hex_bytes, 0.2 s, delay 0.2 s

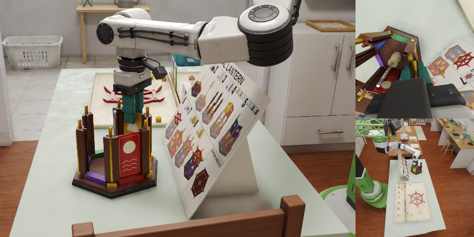R -100 428 1012, 0 100 0, 49 0 87, 22. Base. Camera 557, 1 39 92, 100 -2 0

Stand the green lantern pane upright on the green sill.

80A8277087FE805829C41800800800
